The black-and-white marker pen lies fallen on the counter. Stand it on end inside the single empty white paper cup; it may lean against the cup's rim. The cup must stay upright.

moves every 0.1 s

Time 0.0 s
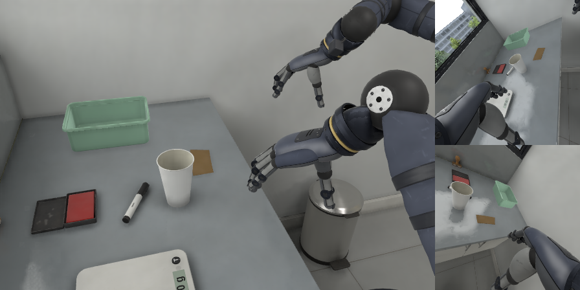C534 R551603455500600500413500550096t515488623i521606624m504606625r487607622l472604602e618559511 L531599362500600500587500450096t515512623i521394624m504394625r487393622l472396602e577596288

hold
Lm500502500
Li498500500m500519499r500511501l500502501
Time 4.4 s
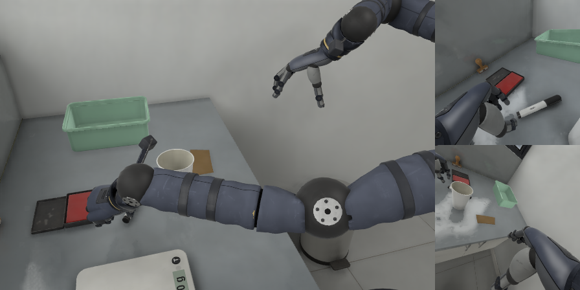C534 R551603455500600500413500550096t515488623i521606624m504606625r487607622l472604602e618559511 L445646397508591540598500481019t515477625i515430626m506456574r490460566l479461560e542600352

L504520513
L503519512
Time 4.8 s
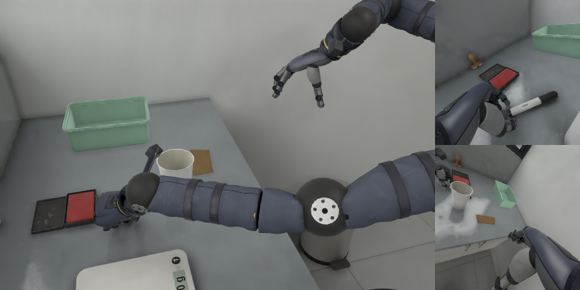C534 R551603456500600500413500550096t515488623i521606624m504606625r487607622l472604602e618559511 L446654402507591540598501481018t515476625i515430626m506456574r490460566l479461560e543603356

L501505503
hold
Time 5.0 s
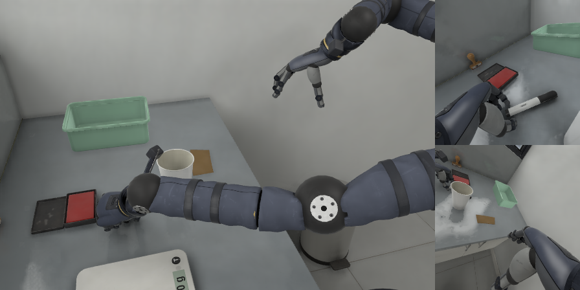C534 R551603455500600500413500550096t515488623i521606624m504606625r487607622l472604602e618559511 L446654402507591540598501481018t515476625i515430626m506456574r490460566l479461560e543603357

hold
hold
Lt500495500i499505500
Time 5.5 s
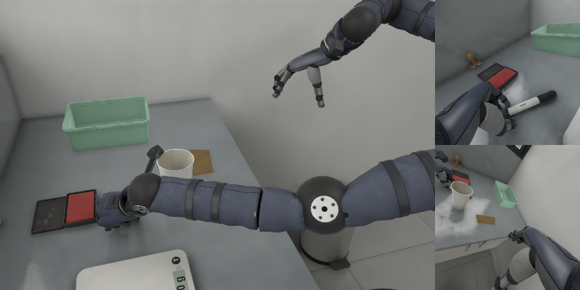C534 R552603455500600500413500550096t515488623i521606624m504606625r487607622l472604602e618559511 L447654402507591540598501481014t515474625i515434626m506456574r490460566l479461560e543603357

Lt500494500i501506500
Lt500494500i501506500
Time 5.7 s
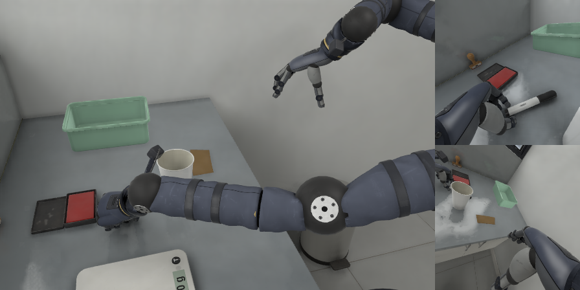C534 R552603455500600500413500550096t515488623i521606624m504606625r487607622l472604602e618559511 L447654403507591540598501481011t515472625i515437626m506456574r490460566l479461560e543603357

Lt500494500i501506500
Lt499493499i500506500
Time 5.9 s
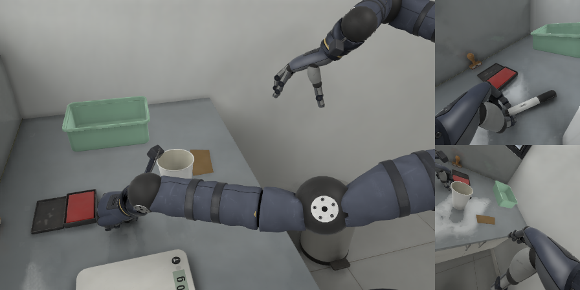C534 R552603455500600500413500550096t515488623i521606624m504606625r487607622l472604602e618559511 L447654403507591540598501481007t516470625i516440626m506456574r490460566l479461560e543603357

Lt499495499i500504499
Lt500488496i501510496m500500498r500500498l500500498
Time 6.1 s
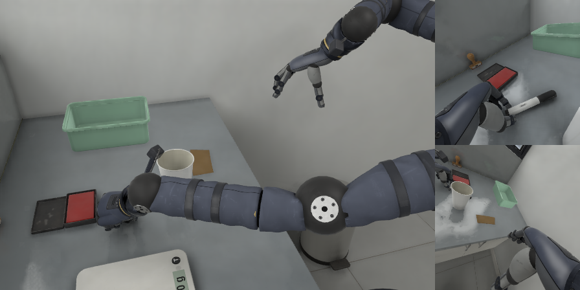C534 R552603455500600500413500550096t515488623i521606624m504606625r487607622l472604602e618559511 L446654403507591540598501481006t516469625i515441626m506456574r490460566l479461560e543603357

Lt501482494i503517493m500500497r500500497l501500497
L500499500t501479492i503518492m500500497
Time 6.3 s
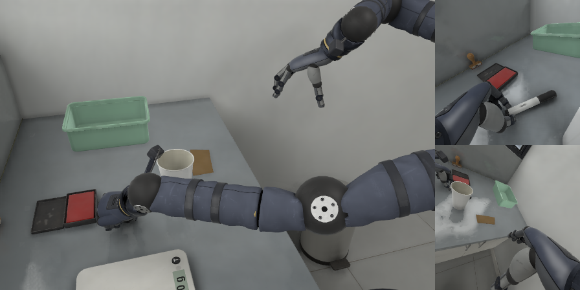C534 R552603455500600500413500550096t515488623i521606624m504606625r487607622l472604602e618559511 L447655403507591540598501481004t516468625i516442626m506456573r490460564l479461558e543603357

L500494500t501479493i503519493m500500497r500500497l501499497
L500484501498501502500t501483494i503516494m500500497r500500497
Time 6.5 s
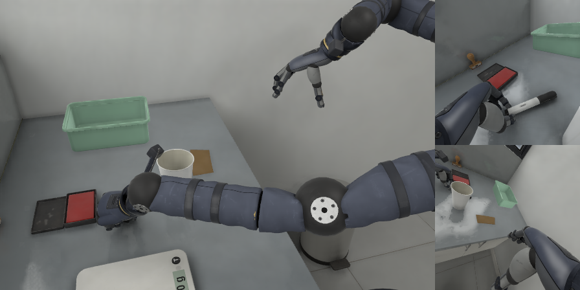C534 R551603455500600500413500550096t515488623i521606624m504606625r487607622l472604602e618559511 L446654403507591540598500481004t515467624i516441625m506456571r490460563l479461556e543603356

L501474502494504505500t501489497i502511497m500500497l500500498
L504468503490507509500t501491498i502510497m500500497r500500497l500500498
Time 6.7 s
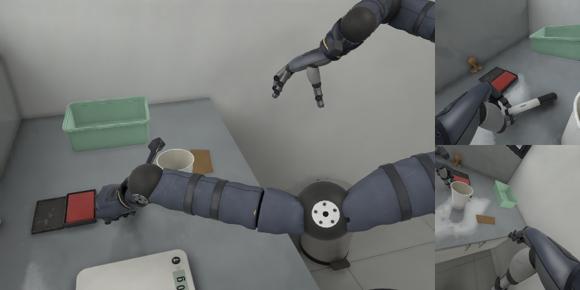C534 R551603455500600500413500550096t515488623i521606624m504606625r487607622l472604602e618559511 L446649403505593536598503478004t515467624i516441626m506456569r490460561l479460555e543603354

L506466504488508511500m500500497l500500498
L507469504488508510500t501489497m500500497r500499497l500499498
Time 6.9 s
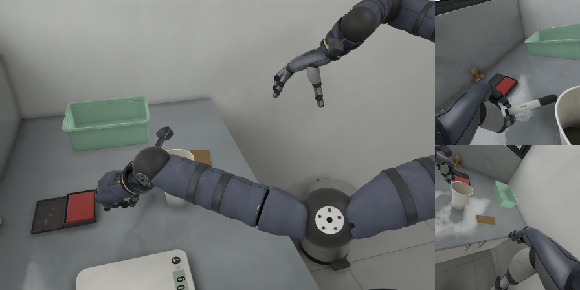C534 R551603455500600500413500550096t515488623i521606624m504606625r487607622l472604602e618559511 L447641403499596527596509472005t515468625i516441626m506456567r490460559l479460554e544604350

L506475505490507508500t502487496i502512495m500500497l500499498e500496489
L505484504494505505500t501489497i501511496m500500497r500499498e499496492
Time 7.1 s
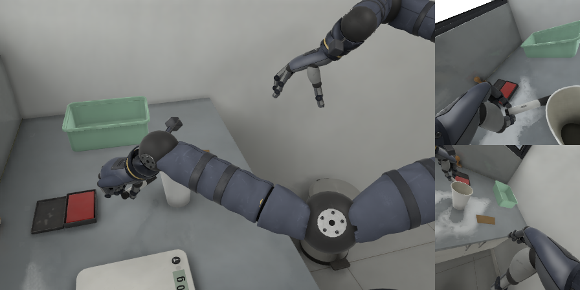C534 R551603455500600500413500550096t515488623i521606624m504606625r487607622l472604602e618559511 L449636404494598520593512466004t515468625i516441626m507456566r490459558l478459552e543603348

Lt502490497i501510497r500499499l500499499
L501498501m500499498r500499499l500499499
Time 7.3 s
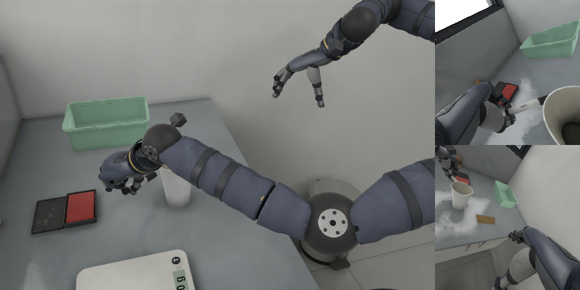C534 R551603456500600500413500550096t515488623i521606624m504606625r487607622l472604602e618559511 L449634404493598518592514464004t515468625i516441626m507456564r490459557l478459552e543603347

L500500500500500500500r500499499
Lr499499499
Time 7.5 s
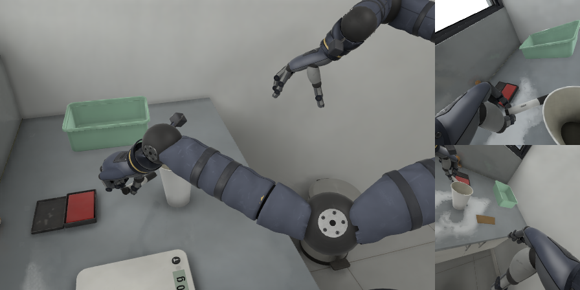C534 R551603455500600500413500550096t515488623i521606624m504606625r487607622l472604602e618559511 L449634404493598518592513464005t516468625i516441626m507455563r490458556l478458551e543603347

hold
L500497500499501501500
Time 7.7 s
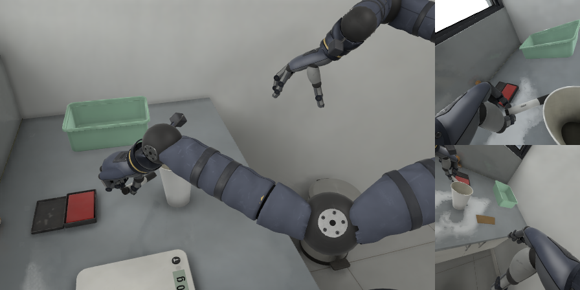C534 R551603455500600500413500550096t515488623i521606624m504606625r487607622l472604602e618559511 L449634404493598518592514464005t516468625i516441626m507455563r490458556l478458551e543603347

L500492500497502503500
L500484500494504505500
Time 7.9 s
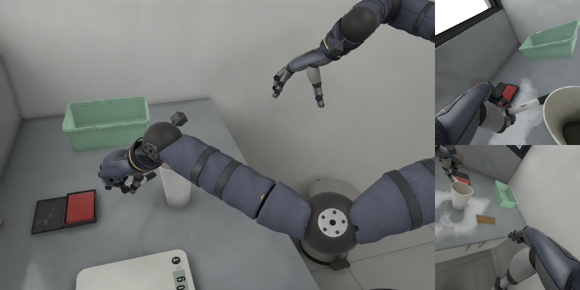C534 R551603455500600500413500550096t515488623i521606624m504606625r487607622l472604602e618559511 L449633404491598516592515463005t516468625i516441626m507455563r489458556l478458551e543602347

L500475500490506508500
L499468501488508511500
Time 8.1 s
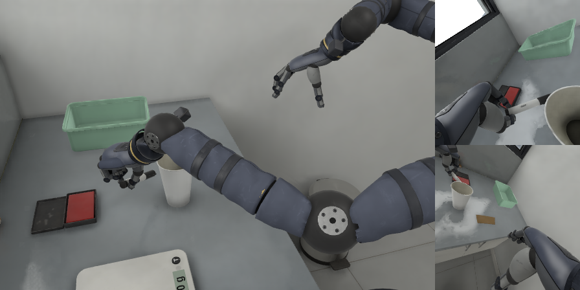C534 R551603455500600500413500550096t515488623i521606624m504606625r487607622l472604602e618559511 L449628404486599509589517458005t516468625i516441626m507455563r489458556l478458551e542601346

L500467501488508511500
L501468501488508511500
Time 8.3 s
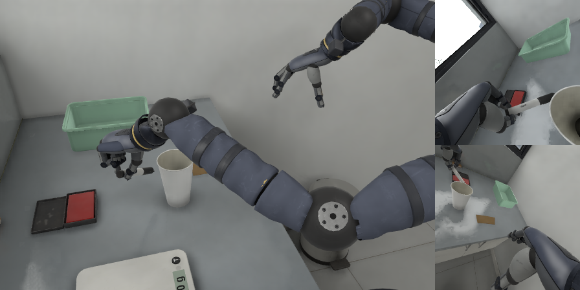C534 R551603455500600500413500550096t515488623i521606624m504606625r487607622l472604602e618559511 L448620404478597502585520450005t516468625i516441626m507455563r489458556l478458551e542598345

L501468501488508511500
L501468501487508511500
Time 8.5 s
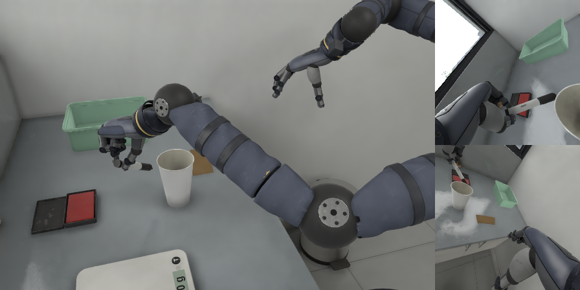C534 R551603455500600500413500550096t515488623i521606624m504606625r487607622l472604602e618559511 L448613404470595494580522444005t516468625i516441626m507455563r489458556l478458551e541596345

L502468501487509511500
L504469503488509510500
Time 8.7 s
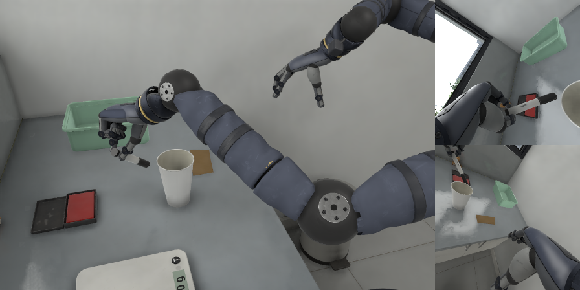C534 R551603455500600500413500550096t515488623i521606624m504606625r487607622l472604602e618559511 L448606404461591487574522436005t516468625i516441626m507455563r489458556l478458551e540594344

L506470504488508510500
L509470505488508511500
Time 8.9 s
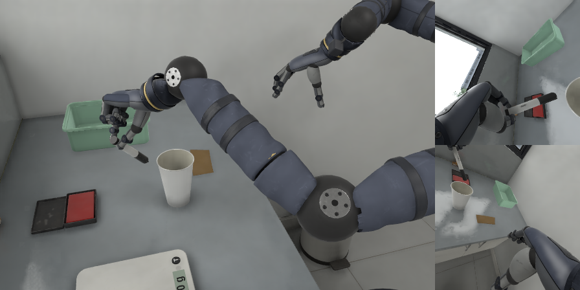C534 R551603455500600500413500550096t515488623i521606624m504606625r487607622l472604602e618559511 L449600405453587482568522430005t516468625i516441626m507455563r489458556l478458551e540591344

L513472507488508511500
L517476510488508511500
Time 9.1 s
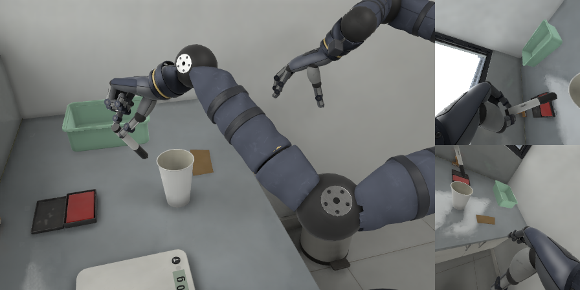C534 R551603455500600500413500550096t515488623i521606624m504606625r487607622l472604602e618559511 L451593406445580477562521424005t516468625i516441626m507455563r489458556l478458551e540590343

L522482513487508511500e500495493
L526489516487508511500
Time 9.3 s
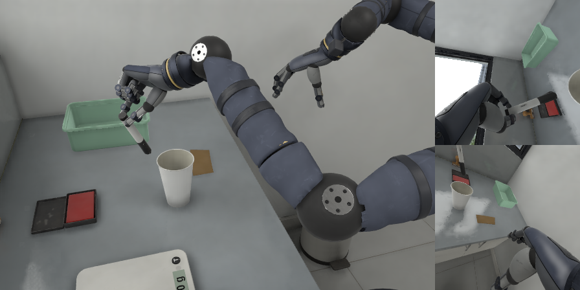C534 R551603455500600500413500550096t515488623i521606624m504606625r487607622l472604602e618559511 L456589408437573473555518419005t516468625i516441626m507455563r489458556l478458551e540589341

L528495517488508511500
L529500517488509510500
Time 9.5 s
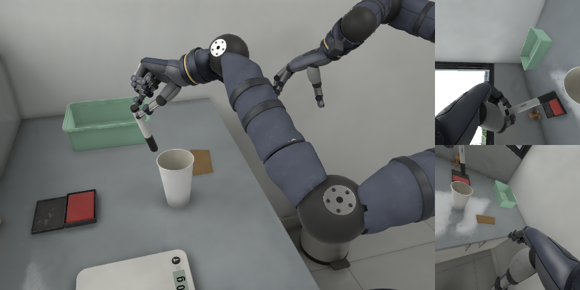C534 R551603455500600500413500550096t515488623i521606624m504606625r487607622l472604602e618559511 L461587412429564471549515414005t516468625i516441626m507455563r489458556l478458551e540589340

L528503517487509510500
L527505516488508510500t501491498r500499500
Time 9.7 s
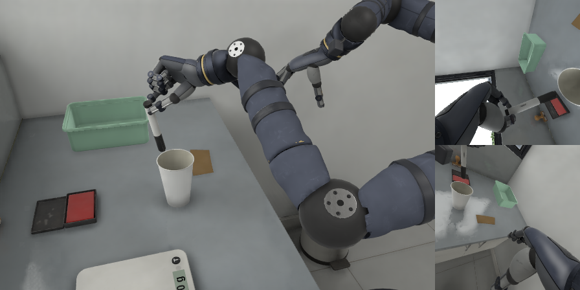C534 R551603455500600500413500550096t515488623i521606624m504606625r487607622l472604602e618559511 L467587416423556470542509410005t516468625i516441626m507455563r489458556l478458551e540590339

L527506515489507510500
L522505512491506508500
